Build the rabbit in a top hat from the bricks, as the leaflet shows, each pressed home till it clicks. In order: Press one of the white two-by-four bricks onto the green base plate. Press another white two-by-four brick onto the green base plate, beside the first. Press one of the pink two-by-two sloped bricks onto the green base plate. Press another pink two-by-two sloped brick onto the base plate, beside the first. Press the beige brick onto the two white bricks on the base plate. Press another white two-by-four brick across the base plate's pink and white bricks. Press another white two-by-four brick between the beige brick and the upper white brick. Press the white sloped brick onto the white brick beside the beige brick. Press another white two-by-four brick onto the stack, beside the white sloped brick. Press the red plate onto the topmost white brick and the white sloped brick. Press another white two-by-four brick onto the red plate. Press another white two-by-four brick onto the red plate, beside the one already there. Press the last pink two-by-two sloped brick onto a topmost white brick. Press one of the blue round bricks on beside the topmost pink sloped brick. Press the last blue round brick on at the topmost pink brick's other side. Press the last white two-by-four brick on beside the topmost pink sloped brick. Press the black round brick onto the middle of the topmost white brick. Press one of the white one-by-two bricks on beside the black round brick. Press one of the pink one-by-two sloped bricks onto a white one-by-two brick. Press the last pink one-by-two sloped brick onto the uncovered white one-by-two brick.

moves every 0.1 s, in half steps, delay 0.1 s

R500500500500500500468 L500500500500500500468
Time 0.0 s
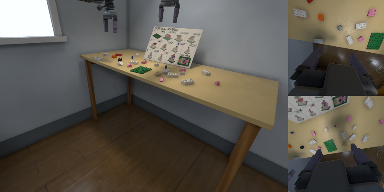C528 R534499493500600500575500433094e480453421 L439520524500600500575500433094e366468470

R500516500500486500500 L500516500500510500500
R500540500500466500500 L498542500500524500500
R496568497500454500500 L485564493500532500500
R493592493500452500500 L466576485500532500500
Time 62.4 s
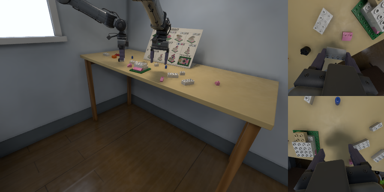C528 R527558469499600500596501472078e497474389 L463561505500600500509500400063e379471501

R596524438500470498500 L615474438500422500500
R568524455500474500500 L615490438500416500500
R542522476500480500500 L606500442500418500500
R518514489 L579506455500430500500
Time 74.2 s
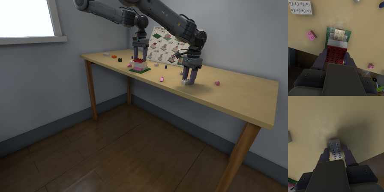C528 R562571430500600500542500409046e484476406 L494556481500600500585500447056e409480494

hold
R500500500500500500460
R500502500500500500469
R500498500 L500498500
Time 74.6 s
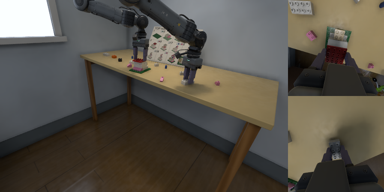C528 R562571430500600500542500409030e485476406 L494556481500600500585500447062e409479494

R498478502 L500480502
R491458504500496500500 L492462511500500500516
R465450521500476500500 L470470539
R437452540500454500500 L446486566500502500500
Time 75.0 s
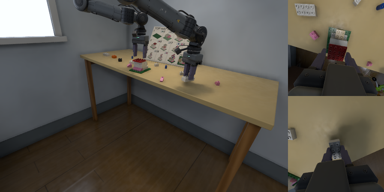C528 R561564431500600500545500411030e482475406 L493551483500600500585500447062e408479497

R413462554500432500500 L425498585500504500500
R401470563500418500500 L422502594500504500500
R396474569500412500500 L421508598500504500500
R394476570502410502500 L422514600500506500500
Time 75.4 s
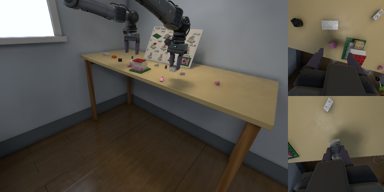C528 R541556444501600499585499447030e479469388 L477550502500600500583500445078e392476496

R392476570502410502500 L420516600
R392476570502410502500 L418516602502504500500
R392480568500410502500 L420514602502504500500
R394486570500410502500 L420514602502504500500
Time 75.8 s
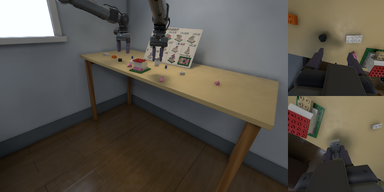C528 R516550459500600500599500514030e500467374 L459554525500600499581500441078e386471479

R398494567500410500500 L418516604502504500500
R408502561500412500500 L416516603502504500500
R433508548500424502500 L416514601500504500500
R459512532502442502500 L416514599500504502500
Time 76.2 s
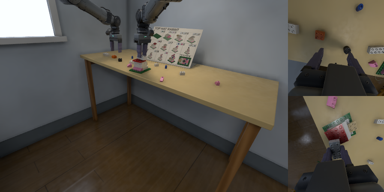C528 R495549472500600499568500573030e519473386 L441557547500600500579499438078e398473472

R480510516502468500500 L417516597502504502500
L418514600502504500500
L421512596500504500500
L427512587500504502500
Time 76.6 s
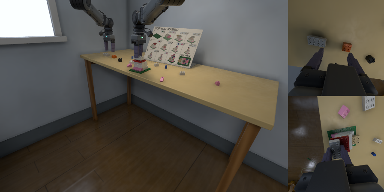C528 R491551475500600500552500585030e520475393 L423560570501600500577499436078e408478483

L449518561502504502500
L470522535
L487516512500502500500
L497504504
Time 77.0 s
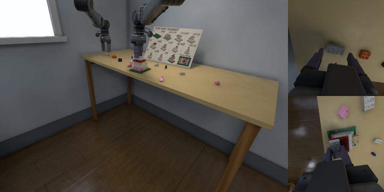C528 R491551476500600500552500585030e520475393 L413564581500600500575500434078e407479498

hold
hold
R498504500
R498508500
R498512500
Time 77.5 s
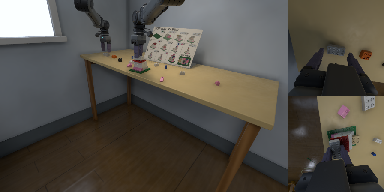C528 R491551476500600500553500585030e520475393 L413565582500600500575500433078e407479498

R500518500
R500522500
R500528498
hold
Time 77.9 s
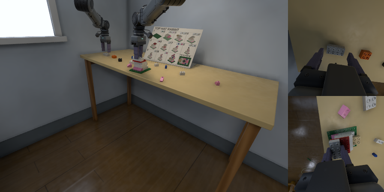C528 R491553476500600500553500585030e521475394 L413565581500600500575500433078e407479498

hold
R500512500 L498516502
R500504500 L498532500
R500502500 L500528500
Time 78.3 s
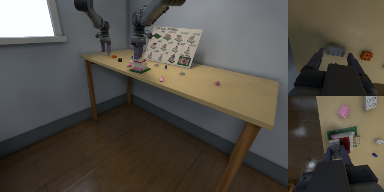C528 R491553476500600500553500585030e521476394 L413567582500600500575500433078e406479499

R500500500500502500510 L502518500500500500460
L500510500502500500460
L498504500502500500460
hold
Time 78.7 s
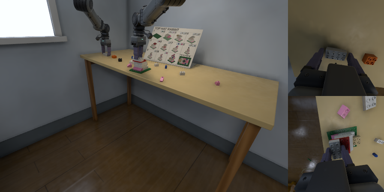C528 R491553476500600500553500585040e521476394 L413571581500600500575500433072e405479501

L500498500500500500460
L500500500500500500490
L500498500498500500490
R500488500 L502478498498500500490
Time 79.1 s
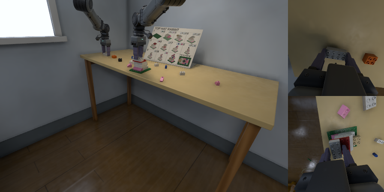C528 R491553476500600500553500585040e521476394 L413571581500600500575500433063e405479500

R502476498500504500506 L509456494
R517472487500524500500 L527450467500498500500
R534476474498550500500 L549454441
R551486459498576500500 L568468416500496500500
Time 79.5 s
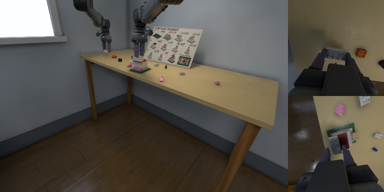C528 R493548474500600500564500577045e519475390 L417562577500600500575500434063e407479495

R563496452500592500500 L578476406500494500500
R568506449500598500500 L584480401
R567514450500600498500 L584482401500496500500
R565520454500598498500 L581480404500494500500
